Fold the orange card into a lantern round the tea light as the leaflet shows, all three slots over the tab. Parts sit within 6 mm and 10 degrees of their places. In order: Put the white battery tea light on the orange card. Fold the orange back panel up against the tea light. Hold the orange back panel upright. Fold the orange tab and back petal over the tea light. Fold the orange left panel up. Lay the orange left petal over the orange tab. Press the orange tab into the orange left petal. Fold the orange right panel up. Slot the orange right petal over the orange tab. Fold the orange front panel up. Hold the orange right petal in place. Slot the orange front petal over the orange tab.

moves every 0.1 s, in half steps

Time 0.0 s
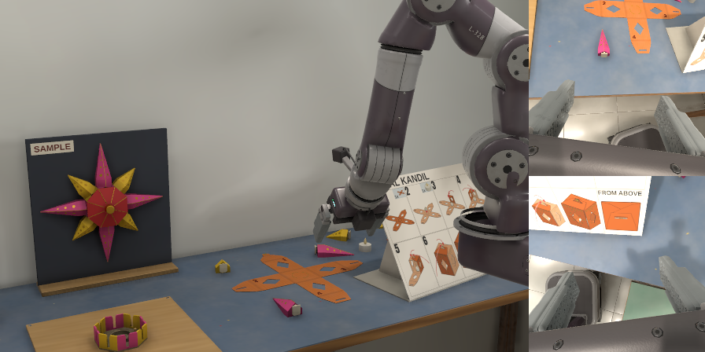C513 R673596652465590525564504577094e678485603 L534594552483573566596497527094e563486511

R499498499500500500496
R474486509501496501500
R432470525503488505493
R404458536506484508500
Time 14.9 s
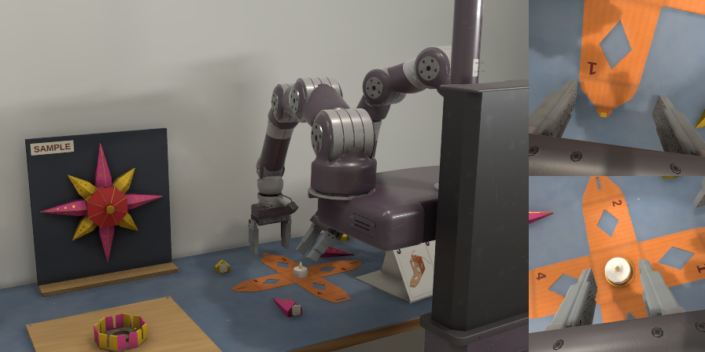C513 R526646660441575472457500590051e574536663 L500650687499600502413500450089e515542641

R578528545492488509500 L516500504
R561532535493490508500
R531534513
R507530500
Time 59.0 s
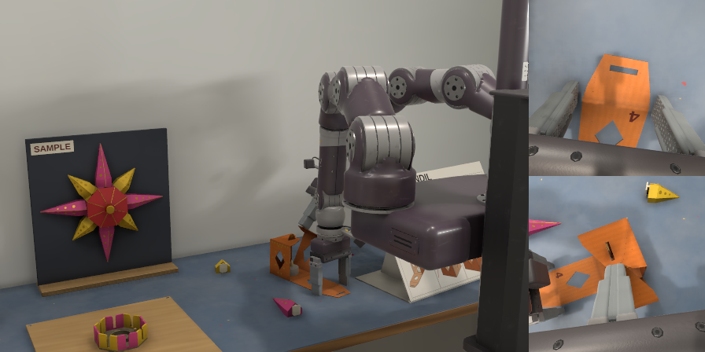C513 R523629668444577468451500587000e585534649 L537658636502600498424500434086e540534616

hold
hold
hold
L499502497500500500493
hold
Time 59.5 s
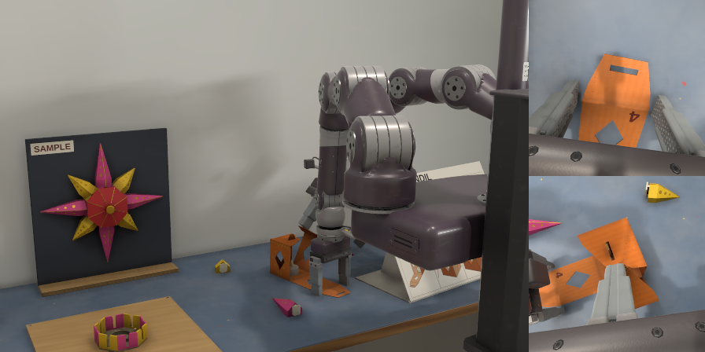C513 R523629668444577468451500587000e585534649 L537658636502600499424500434082e540534616

L501502498500500500493
L501502498500500500493
hold
hold
R501498498500500500513 L501502498498500499495
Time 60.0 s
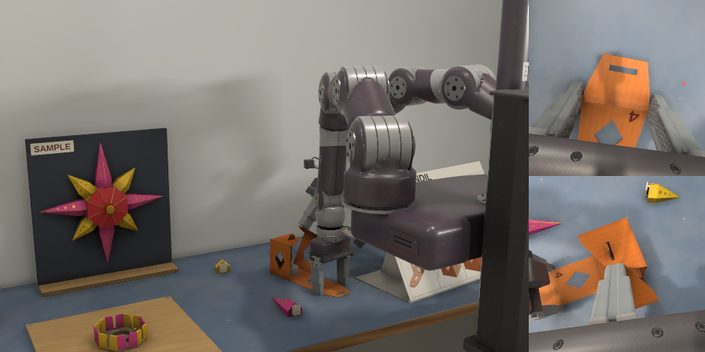C513 R523629668444577468451500587000e585534649 L537658636502600499425500434077e540534616

R504498500 L502500497498502499500
R511498502 L501498494500504500500
R520498502503500499500 L501498491500506500500
R526496503 L503498488500506500500
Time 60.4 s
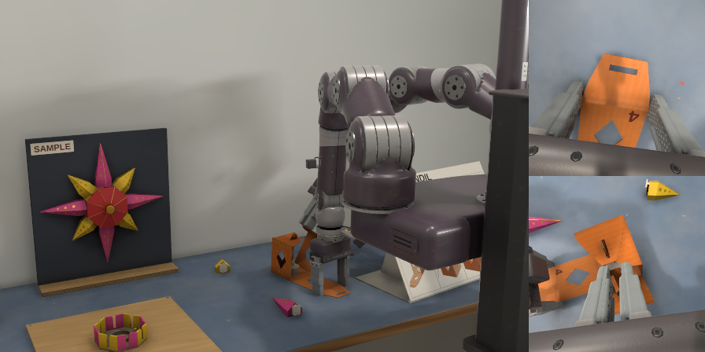C513 R525629669445577469451500587013e586533650 L537658635502600498423500436076e540534616

R532496505502500497500 L502498485500508500500
R537498503 L500498484500510500500
R539502504502500497500 L500498484500510500500
R538508501502500497500 L502498485500510500500
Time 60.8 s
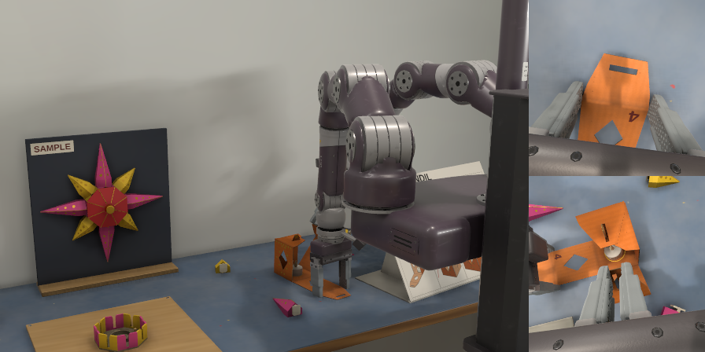C513 R532629670446578470451500587013e590530651 L537658632502600498419500442076e539533615

R538510499502500497500 L502498485500510500500
R538512499502500497500 L500498484500508500500
R532514497502500497500 L499498486500508500500
R524516495 L500498488500508500500
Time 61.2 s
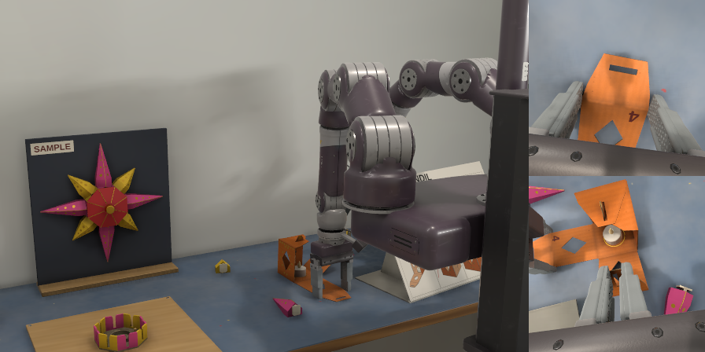C513 R540632670448580471451500587013e593530652 L537658629502600498415500447076e539532615

R515512495501500498500
R510508494 L501498494500504500500
R505504496501500498500
hold
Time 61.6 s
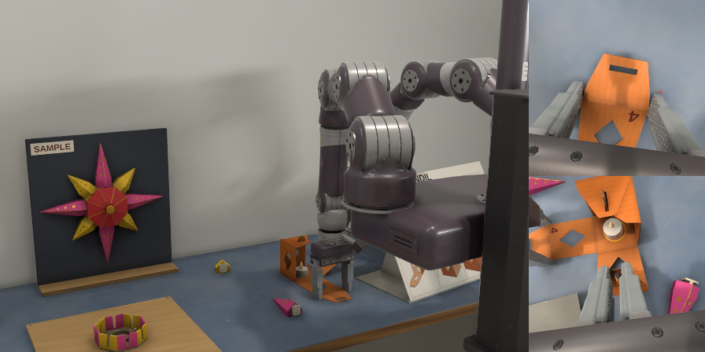C513 R542634670448581471451500587013e594530652 L537658628502600497413500450076e539532614

hold
R505480499
R509464501
R514460504
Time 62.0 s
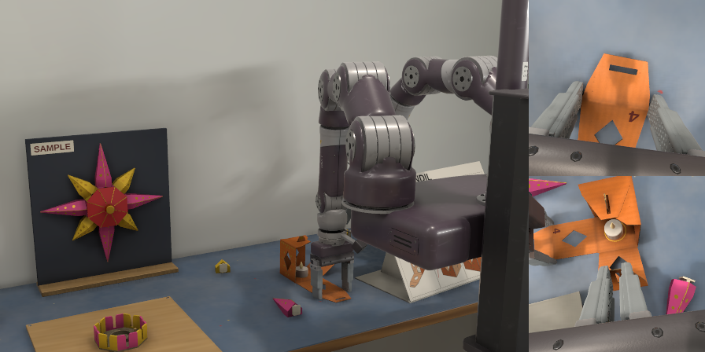C513 R543630670449581471451500587013e595527652 L537658628502600497413500450076e539532614

R519466506
R520474509
R520480509
R515486506
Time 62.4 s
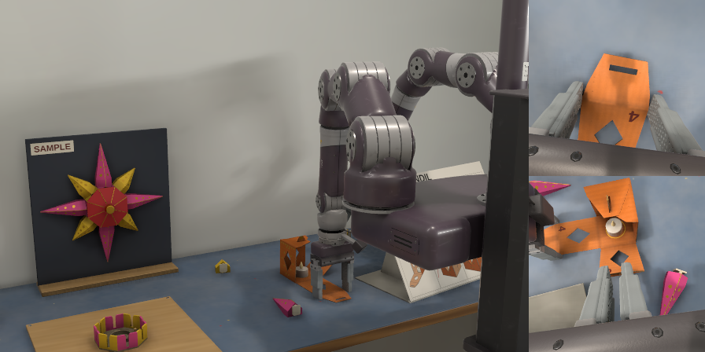C513 R547624672448581471451500587013e598522652 L537658628502600498413500450076e539532614

R509492501
hold
hold
hold
hold
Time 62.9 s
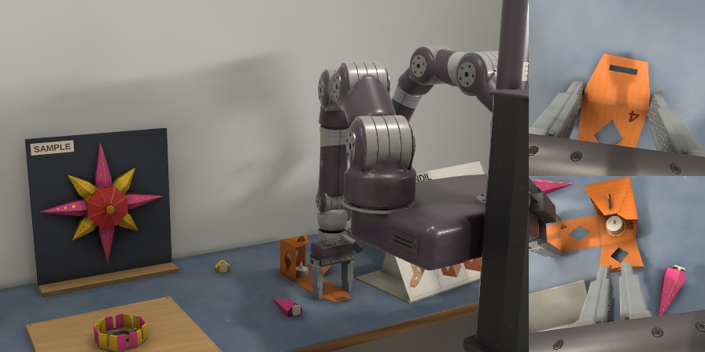C513 R548624673449581471451500587013e599522652 L537658628502600498413500450076e539532614

R509518505
R516538509
R510548506
R501550498
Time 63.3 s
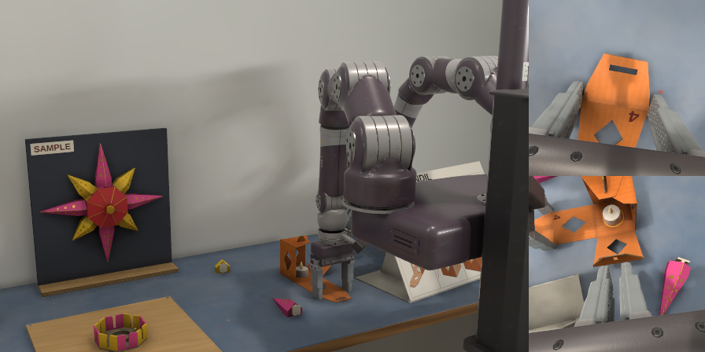C513 R550632674449581471451500587013e599528655 L537658628502600498413500450076e539532614

R491538492
R482520487
R473498482
R466484478
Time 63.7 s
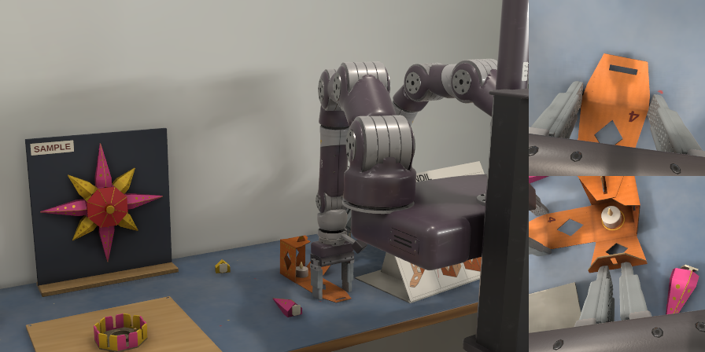C513 R546635672449581471451500587013e596532654 L537658628502600497413500450076e539532614

R461480475
R459480474
R457482475
R457488475
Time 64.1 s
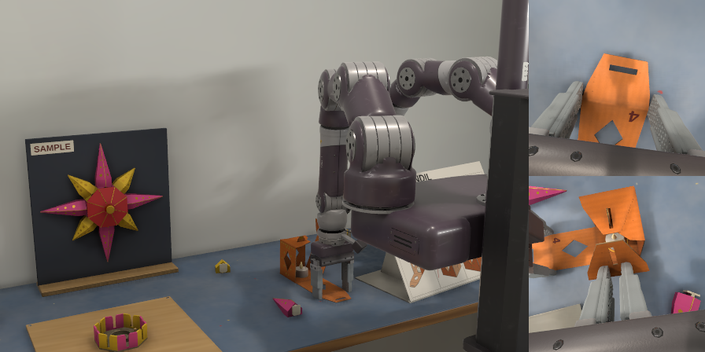C513 R537632666449581471451500587013e591529650 L537658628502600497413500450076e539532614

R459492474
R463496476
R468500479
R475502483
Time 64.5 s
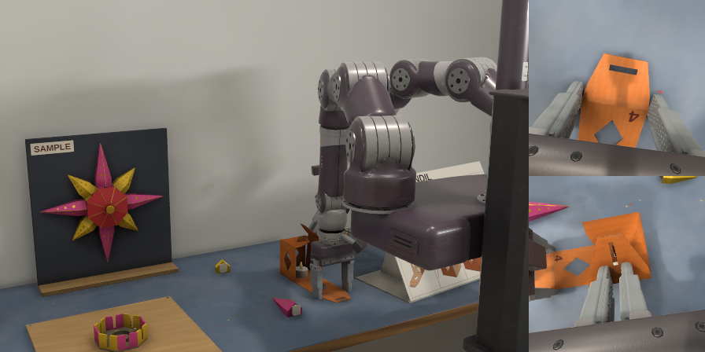C513 R529632662449581471451500587013e586529647 L537658628502600497413500450076e539532614

R484500488
R492498493
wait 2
R501498498
hold
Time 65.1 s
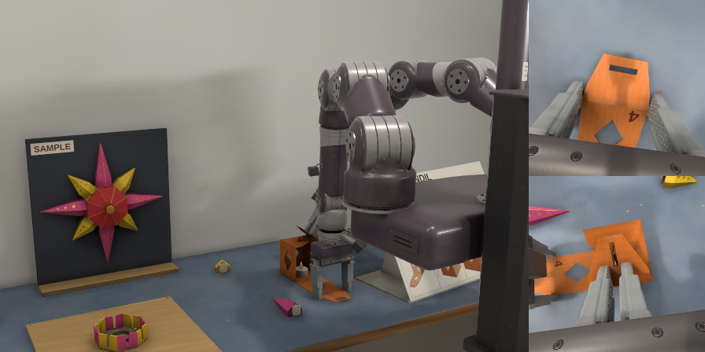C513 R527632661449581471451500587013e584529646 L537658628502600498413500450076e539532614

R499498497
R492496493
R485492489
R481492489
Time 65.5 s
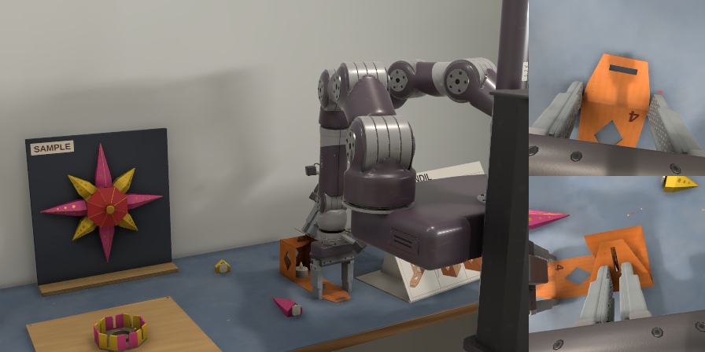C513 R525631660449581471451500587013e583529645 L537658628502600498413500450076e539532614

R481494489
R484498488
R484500488
R485504489
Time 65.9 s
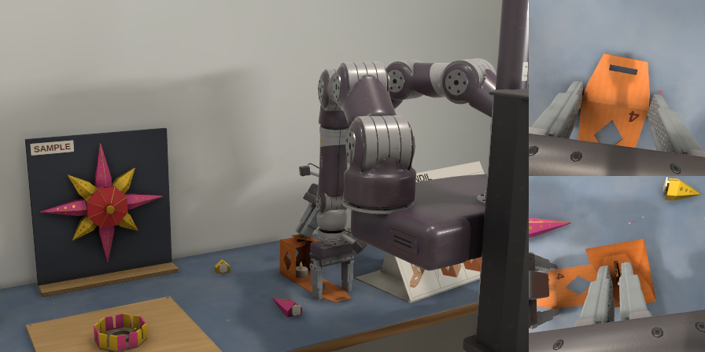C513 R521631658449581471451500587013e581530643 L537658628502600498413500450076e539532614

R489506491
R489506491
R491506492
R494504494
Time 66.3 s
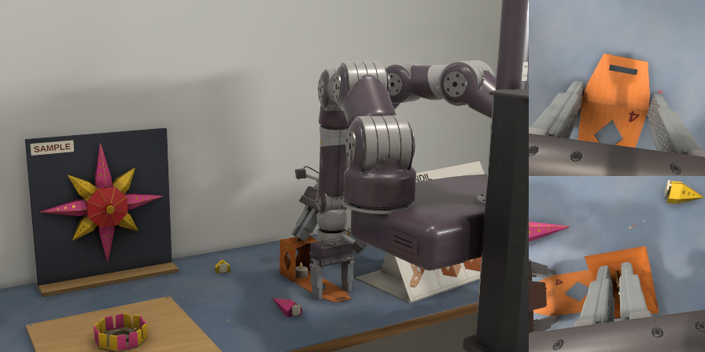C513 R519633657449581471451500587013e580531642 L537658628502600498413500450076e539532614

hold
hold
R503490499
R504480500
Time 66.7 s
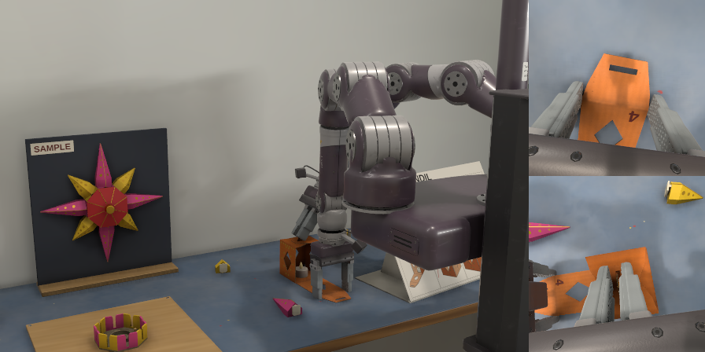C513 R519631657449581471451500587013e580531642 L537658628502600498413500450076e539532614

R508472502
R509474501
R504482500
hold
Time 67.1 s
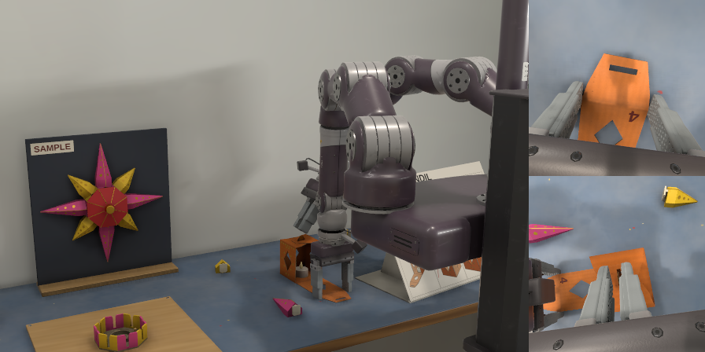C513 R520627657449581471451500587013e581527642 L537658628502600498413500450076e539532614

R501498498
hold
R502498501500500500496
R506496513498502503500
R513496526496502507497
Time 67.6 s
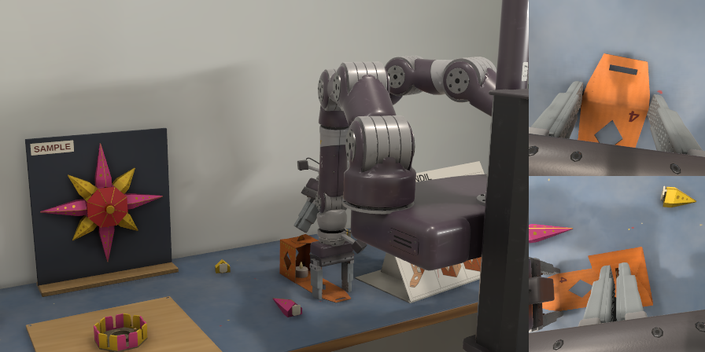C513 R520627658448580471451500587008e582527643 L537658628502600498413500450076e539532614

R516496532496500507500
R513496533497500505500
R510502531497500505500
R505508524
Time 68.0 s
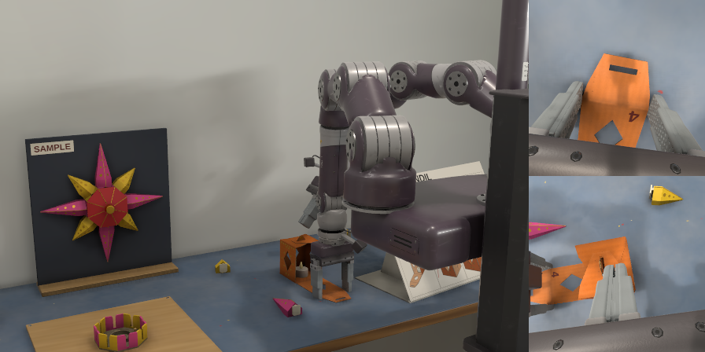C513 R523627666444577469452500587001e585531648 L537658628502600498413500450076e539532614

R504508514
R501504505
R501500503
hold
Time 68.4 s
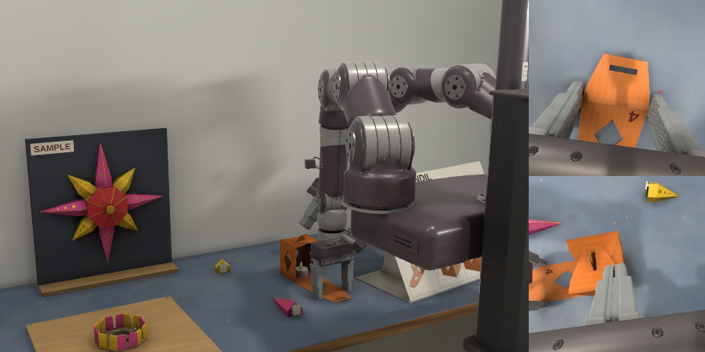C513 R523629668444577469451500587001e585533649 L537658628502600498413500450076e539532614

R501498498
hold
R499500497
R499510497
R499520497
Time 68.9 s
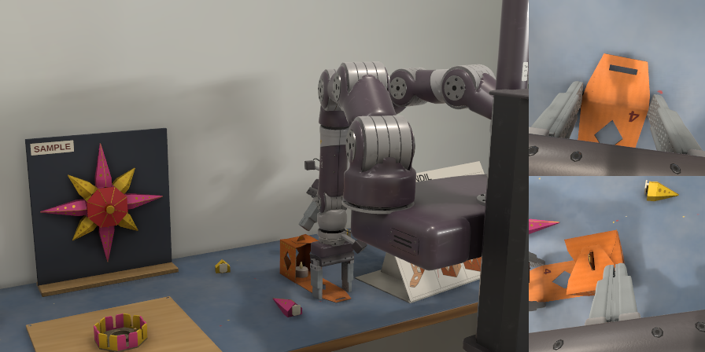C513 R523630668444577469451500587001e585534649 L537658628502600498413500450076e539532614

R499518497
R499510497
R499504497
hold
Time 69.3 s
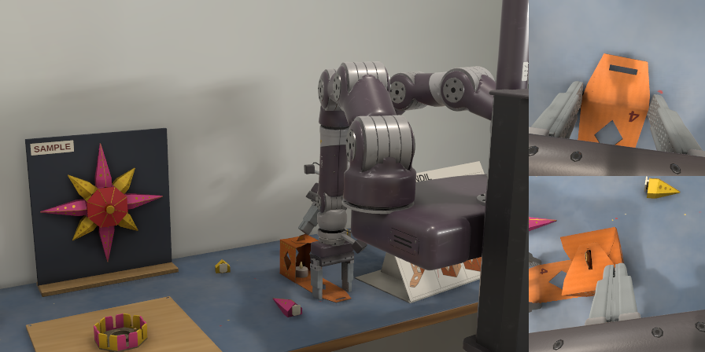C513 R523632668444577469451500587001e585537650 L537658628502600498413500450076e539532614

hold
L498486499502500501500
L497472501
L497460505
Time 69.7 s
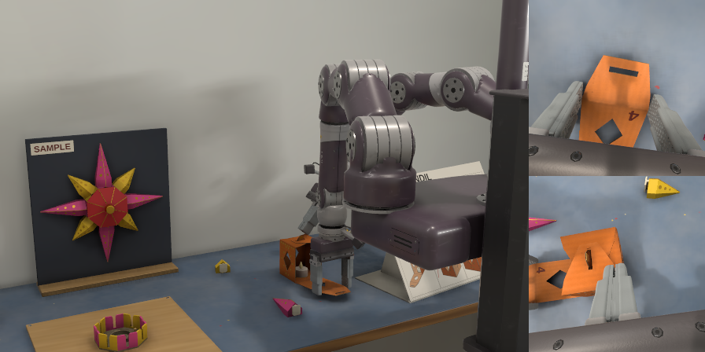C513 R522632668444577469452500587001e585537650 L537654628501600498413500450077e539529614

L495454509502500501500
L492452514
L489454519502500501500
L488456525
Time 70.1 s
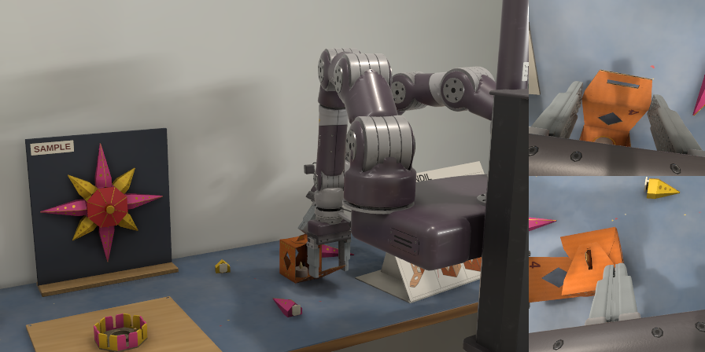C513 R522632668444577469451500587001e585537650 L535644632501600499413500450077e539521611

L486462529502500501500
L481466533
L479470536
L479478541
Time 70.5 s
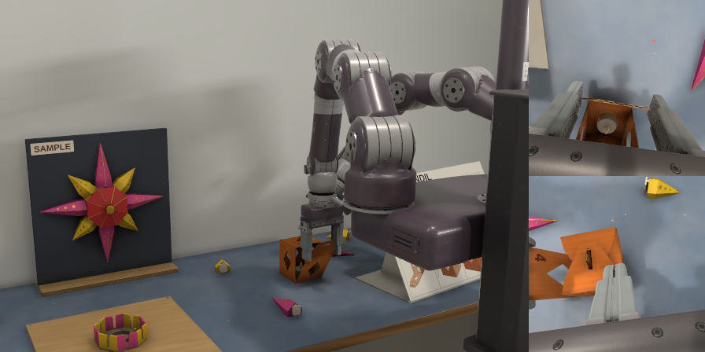C513 R522632668444577469452500587001e585537650 L531637639500600499413500450077e537517610

L481484537
L488494525504500500500
L495500509
hold
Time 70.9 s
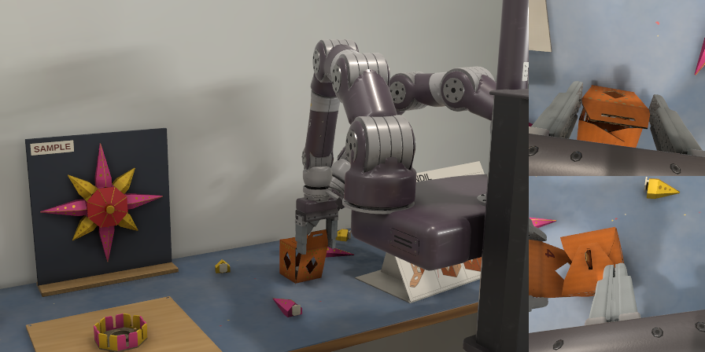C513 R522632668444577469452500587001e585537650 L528635643500600500413500450077e536516610

hold
L501504498501500498512
hold
hold
hold
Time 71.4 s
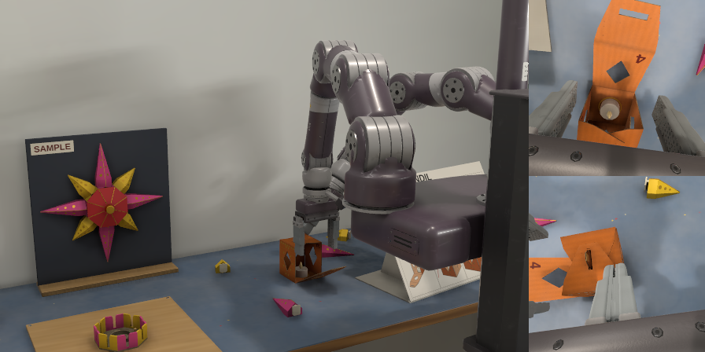C513 R522632668444577469452500587001e585537650 L528635644500600500413500450089e536517610

L504500493502500501500
L514506476514500504500
L525514452531500506500
L540522426543500506500
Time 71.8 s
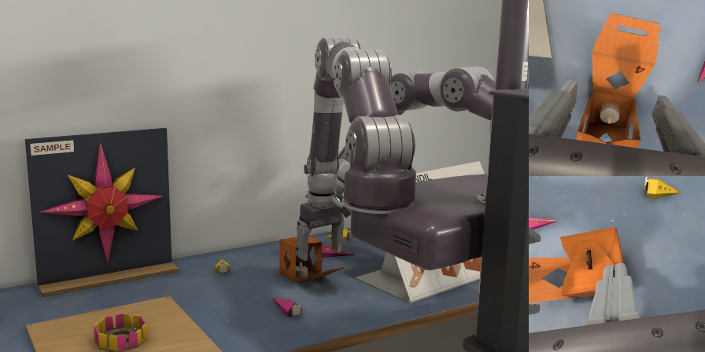C513 R522632668444576469451500587001e585537650 L531637639498599512413504450089e538515608

L549526411546500504492
L548528412546500504500
L541528424543500502466
L528522447530500504500
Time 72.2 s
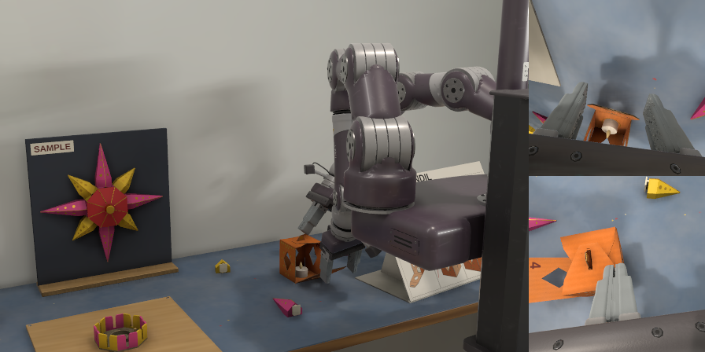C513 R522632668444577469452500587001e585537650 L541644621495590543413517454053e544523606

L514514471518500505477
L506508490
hold
hold
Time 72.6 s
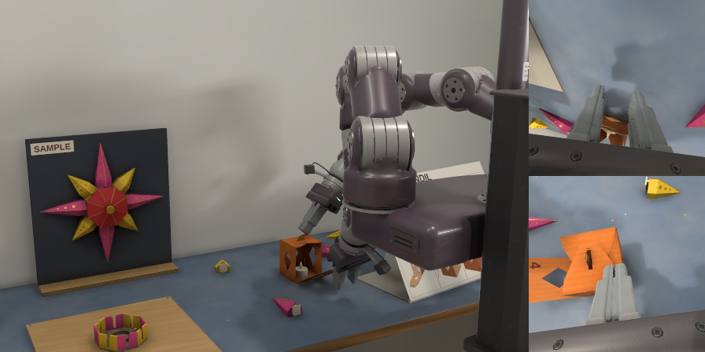C513 R522632668444577469452500587001e585537650 L544646617493586550413519455030e548529606

L498496503502500501500
L486484524502498508500
L473468547504496516500
L472454553502496517500
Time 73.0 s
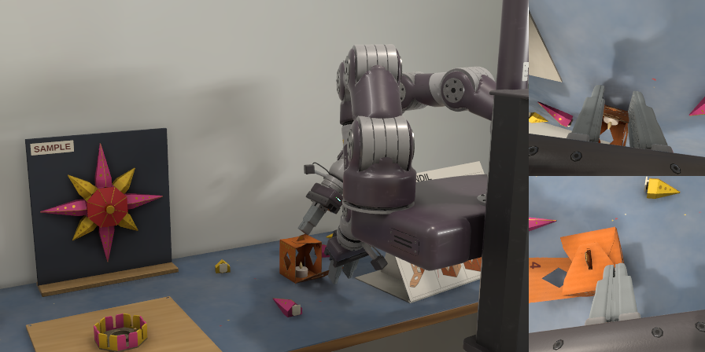C513 R522632668444577469451500587001e585537650 L540643622487585551412514454030e548526606

L473448551500496516500
L471448550496496514500
L470454552496496511500
L469462554497496510500
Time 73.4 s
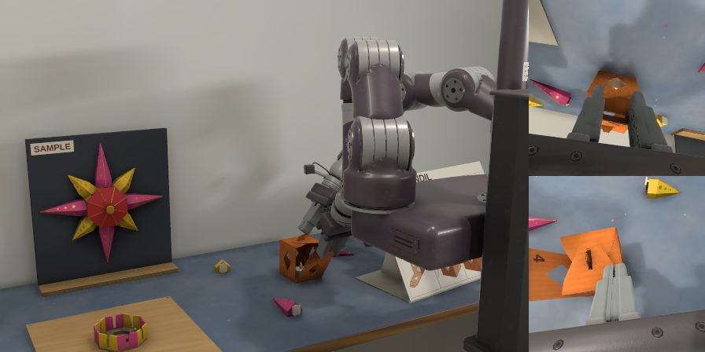C513 R522632668444577469451500587001e585537650 L534632634477584549413505451030e548514604

L472472553
L472480553498498503500
L471486550498498503500
L475490543
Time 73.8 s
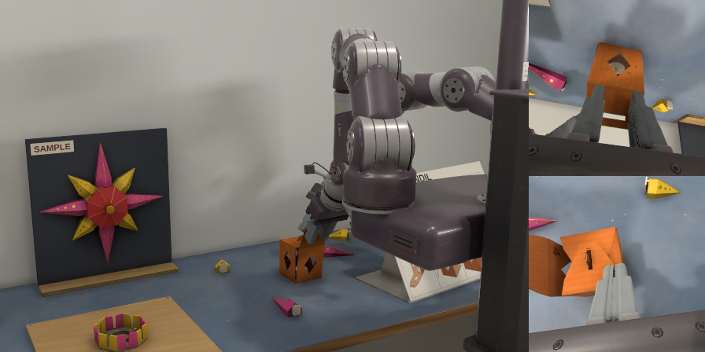C513 R522632668444577469452500587001e585537650 L527627645473584547413501450030e545511604

L481494533
L488498521
L493498512
hold
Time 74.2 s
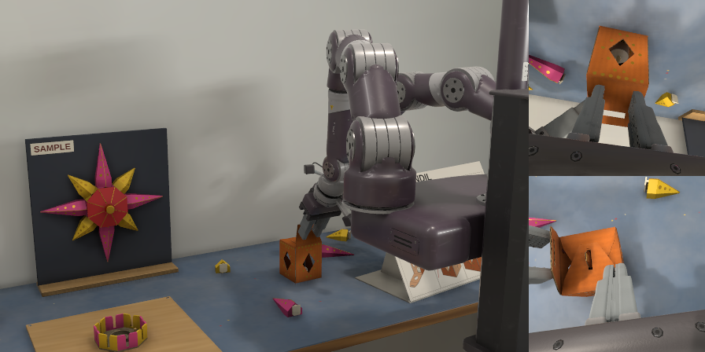C513 R522632668444577469452500587001e585537650 L524627651473584547413500450030e543511605

hold
hold
L494506510
L491512520
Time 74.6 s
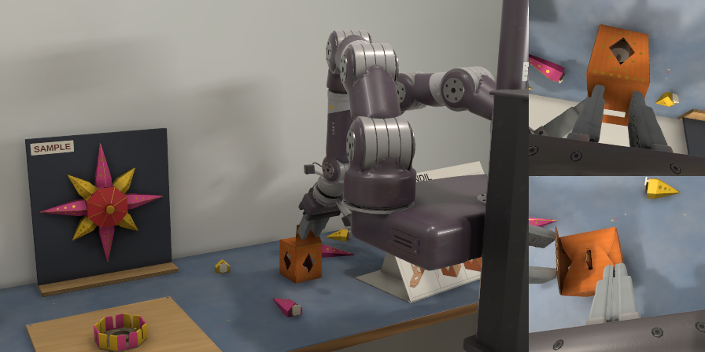C513 R522632668444577469452500587001e585537650 L523627652473584547413500450030e542512606

L490512522
L491508516
L492506514
L493504512
